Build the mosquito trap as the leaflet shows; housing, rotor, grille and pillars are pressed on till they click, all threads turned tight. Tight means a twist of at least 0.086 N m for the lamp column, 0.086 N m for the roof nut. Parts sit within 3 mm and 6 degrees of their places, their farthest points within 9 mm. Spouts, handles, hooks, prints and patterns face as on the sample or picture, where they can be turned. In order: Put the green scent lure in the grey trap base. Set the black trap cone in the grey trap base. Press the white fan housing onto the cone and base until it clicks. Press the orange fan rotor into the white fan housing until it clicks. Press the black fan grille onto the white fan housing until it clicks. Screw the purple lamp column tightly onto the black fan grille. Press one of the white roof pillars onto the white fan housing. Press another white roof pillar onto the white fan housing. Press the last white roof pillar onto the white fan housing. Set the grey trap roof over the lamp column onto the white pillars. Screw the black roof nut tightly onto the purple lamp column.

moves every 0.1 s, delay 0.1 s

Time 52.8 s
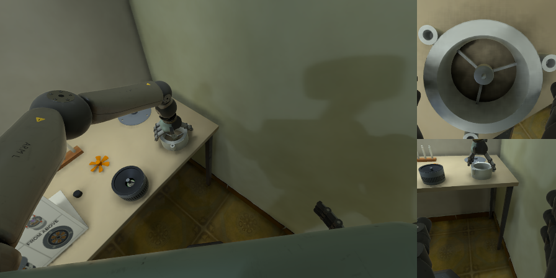C555 R567638277436523573573489567126t500425645i523574647m500574647r477574647e568592171 L459680389494597525597500523126t500582641i523417641m500417642r477417641e428573317

Lt500494503i500507504m500509504r500507504
Lt500496502m500503501
Li500505503m500501500r500505503
Lt500503498i500505502r500505502
Li500505502r500505502
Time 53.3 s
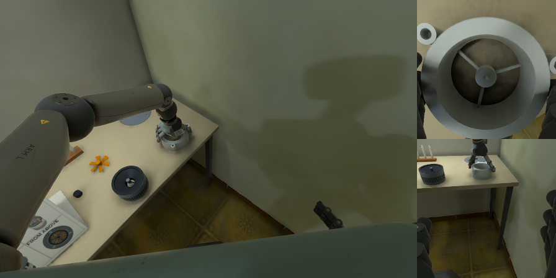C555 R567638277436523573573489567126t500425645i523574647m500574647r477574647e568592171 L459681389494596526597500522126t500578643i523424645m500422644r477424645e428574317

Li500505501m500499499r500505501
Li500505500r500502500
Lt500501500i500505500m500498499r500501500
L500498499t500494503i500501501m500499500r500502501
L500494499t500485506i500505502m500505502r500507502
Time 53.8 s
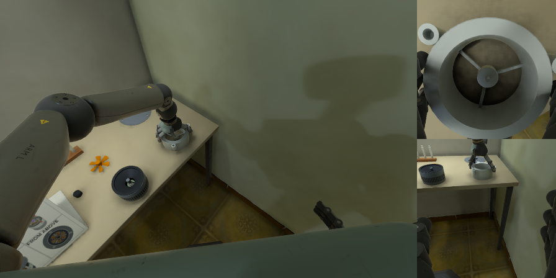C555 R567638277436523573573489567126t500425645i523574647m500574647r477574647e569592171 L459681389494597525597500522126t500581642i523430646m500421643r477428646e428574317

L499488499t500477508i500510504m500510504r500512504
L499483499t500477507i500515504m500511504r500513503
L499480499t500476507i500520503m500512505r500518503
L499481499t500476507i500520503
L500485499500501500500
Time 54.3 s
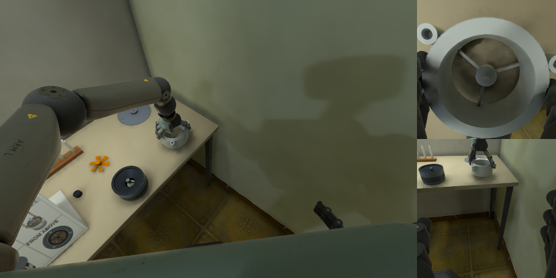C555 R567638277436523573573489567126t500425645i523574647m500574647r477574647e569592171 L459673389494596526597500522126t500576644i523431647m500426646r477431647e425569318

L499490499t500475507i500518503
hold
hold
L500499499
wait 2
L496494493
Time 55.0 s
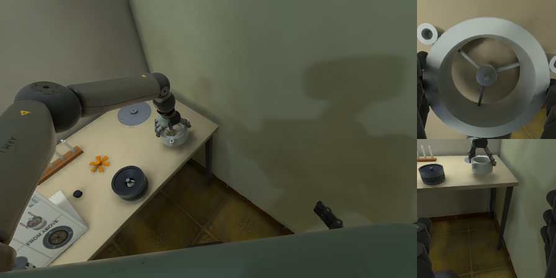C555 R567638277436523573573489567126t500425645i523574647m500574647r477574647e568592171 L459671389494597526598500522126t500577644i523431646m500426646r477431647e424567318

L492487486
L485480476500502500500
L480475468500503500500
L477474462500504499500
L475475457500504499500t500476507i500519504m500509503r500517503
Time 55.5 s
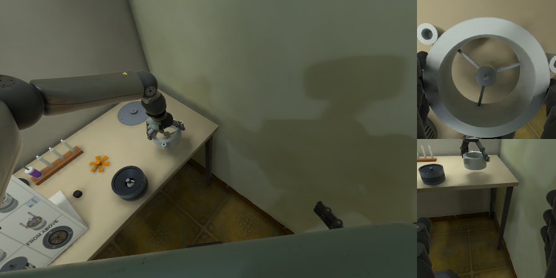C555 R567638277436523573573489567126t500425645i523574647m500574647r477574647e569592171 L451661375495596526598500518126t500577644i523431646m500426646r477431647e405559312

L473480455500505500500
L473484455499505500500
L473490453499505500500
L472495452499505500500
L472500452499505500500
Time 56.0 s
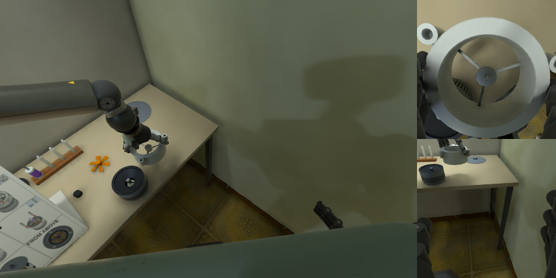C555 R567638277436523573573489567126t500425645i523574647m500574647r477574647e569592171 L436654350498596526600500509126t500577644i523431646m500426646r477431647e382554296

L472504454499504500500
L474507455499504500500
L477509459500503500500
L483508469500502500500e481502471
L489505480t500477507m500508503r500518504e489498482
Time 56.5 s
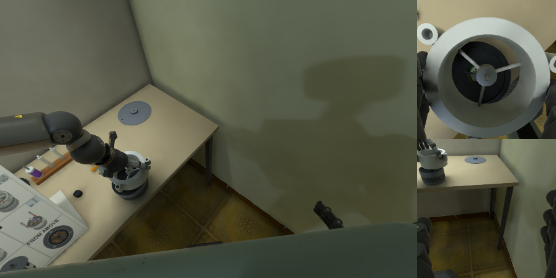C554 R567638277436523573573489567126t500425645i523574647m500574647r477574647e569592172 L423658328500597526600500502126t500577644i523431646m500426646r477431647e367555277

L495502490e494499491
hold
hold
hold
hold
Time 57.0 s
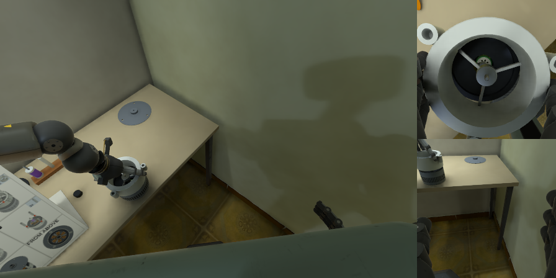C554 R567638277436523573573489567126t500425645i523574647m500574647r477574647e569592172 L422659326500597526600500502126t500577644i523431647m500426646r477431647e366555274

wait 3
Lt500478507i500520504r500519504
hold
L501498499
hold
L500500501499501500500t500466508i500525504m500512504r500524504
L497504502498501500500t500463508i500527504m500514505r500526504
L497506502
L499508501t500463508
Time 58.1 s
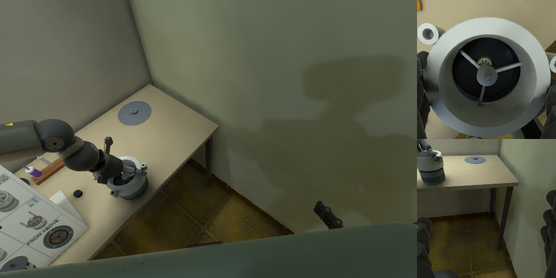C554 R567638277436523573573489567126t500425645i523574647m500574647r477574647e569592172 L421660327500597524600500501126t500577644i523432647m500427646r477432647e366556275

L500507500i500528504m500514504r500527504
L501506499
L501506499
L500508499500500500500
L500509500
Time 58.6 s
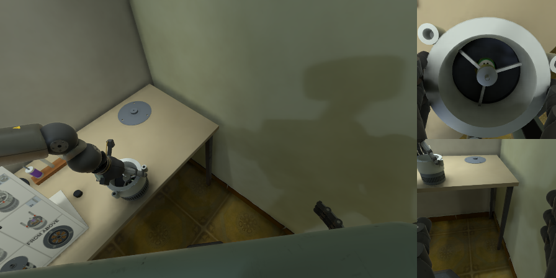C554 R567638277436523573573489567126t500425645i523574647m500574647r477574647e569592172 L421665328500597524600500501126t500577644i523432647m500427646r477432647e366558276

L501512500
L501513500t500456507i500522503m500518505r500522503
L500513500
hold
hold
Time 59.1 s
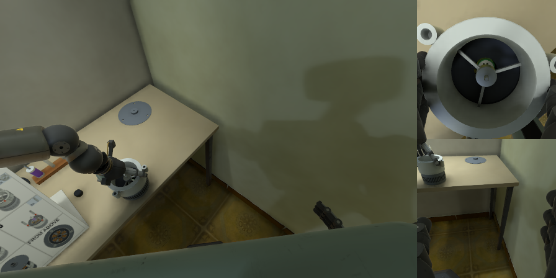C554 R567639278436523573573489567126t500425645i523574647m500574647r477574647e568593173 L421665329501597525600499501126t500575644i523430646m500426646r477430646e366559277

hold
L499507500
L498503500
L499498500
L499493500
